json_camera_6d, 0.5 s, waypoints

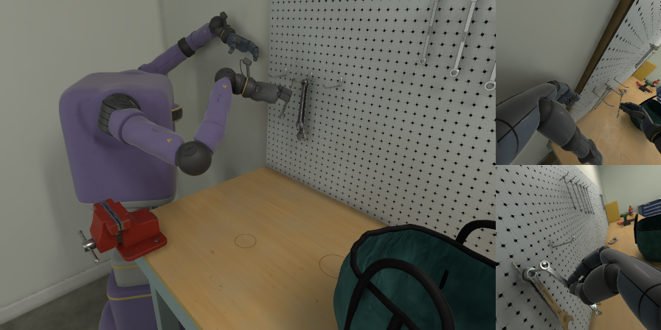R 123 -220 1025, 68 17 71, 66 29 -70, 0, tips 17 35 105, 26 44 106, 7 44 106. L -18 -432 1229, 4 84 -55, -96 -11 -25, 83, tips 17 11 104, 26 -92 107, 7 -92 107. Camera 620, 0 -90 -43
{"right": {"position": [0.123, -0.220, 1.025], "rotation": [0.321, -0.943, -0.087, 0.657, 0.288, -0.697], "gripper": 0.000, "thumb": [0.017, 0.035, 0.105], "index": [0.026, 0.044, 0.106], "middle": [0.007, 0.044, 0.106]}, "left": {"position": [-0.018, -0.432, 1.229], "rotation": [0.272, -0.538, -0.798, -0.961, -0.114, -0.251], "gripper": 0.083, "thumb": [0.017, 0.011, 0.104], "index": [0.026, -0.092, 0.107], "middle": [0.007, -0.092, 0.107]}}

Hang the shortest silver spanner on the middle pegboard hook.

{"right": {"position": [0.138, -0.215, 1.041], "rotation": [0.226, -0.956, -0.185, 0.653, 0.289, -0.700], "gripper": 0.000, "thumb": [0.020, 0.057, 0.094], "index": [0.026, 0.029, 0.097], "middle": [0.007, 0.036, 0.102]}, "left": {"position": [-0.017, -0.432, 1.228], "rotation": [0.271, -0.538, -0.798, -0.961, -0.113, -0.251], "gripper": 0.083, "thumb": [0.017, 0.011, 0.104], "index": [0.026, -0.092, 0.107], "middle": [0.007, -0.092, 0.107]}}
